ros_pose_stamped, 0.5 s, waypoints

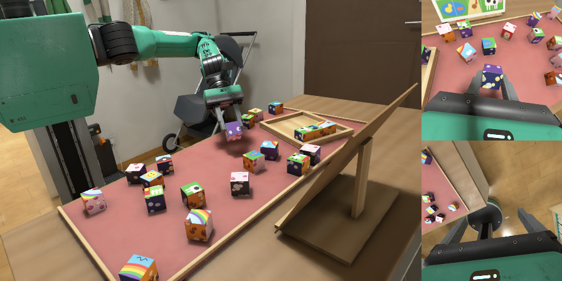R 515 -199 330, 0 0 -100, 0 -100 0, 110. L 416 448 86, 70 -19 -68, -26 -96 -1, 39. Base. Camera 1077 73 385, -83 38 -41, 46 88 -11
right_pose: {position: {x: 0.5146, y: -0.1992, z: 0.3302}, orientation: {x: 1.000, y: 0.000, z: -0.001, w: 0.001}}
right_gripper: {position: 0.1100}
left_pose: {position: {x: 0.4156, y: 0.4479, z: 0.0857}, orientation: {x: 0.909, y: -0.124, z: 0.394, w: 0.048}}
left_gripper: {position: 0.0392}
base: {forward: 0.0000, left: 0.0000, turn_left: 0.000}

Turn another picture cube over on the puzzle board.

right_pose: {position: {x: 0.5144, y: -0.1991, z: 0.3304}, orientation: {x: 1.000, y: 0.000, z: -0.001, w: 0.000}}
left_pose: {position: {x: 0.4006, y: 0.4514, z: 0.0383}, orientation: {x: 0.910, y: -0.123, z: 0.394, w: 0.049}}
left_gripper: {position: 0.0382}
base: {forward: 0.0000, left: 0.0000, turn_left: 0.001}
